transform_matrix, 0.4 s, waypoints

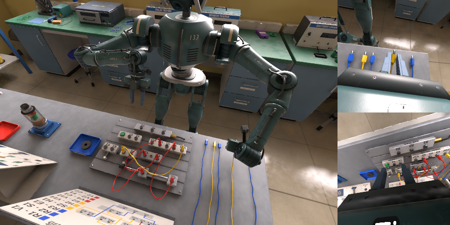R 371 -146 176, 36 0 -93, 0 100 0, 40. L 397 355 63, -70 5 -72, 9 100 -2, 15. Base. Camera 860 143 710, -65 -17 -74, -27 96 1
right matrix: -0.932 0.002 0.362 0.371 0.002 1.000 -0.002 -0.146 -0.362 -0.001 -0.932 0.176; gripper: 0.040
left matrix: -0.711 0.091 -0.697 0.397 0.079 0.996 0.049 0.355 0.699 -0.020 -0.715 0.063; gripper: 0.015
base: 0.000 0.000 0.000

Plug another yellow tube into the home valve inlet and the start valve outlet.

right matrix: -0.932 0.002 0.362 0.370 0.002 1.000 -0.002 -0.146 -0.362 -0.001 -0.932 0.176
left matrix: -0.869 0.137 -0.475 0.387 0.144 0.989 0.022 0.342 0.473 -0.049 -0.880 0.124; gripper: 0.000
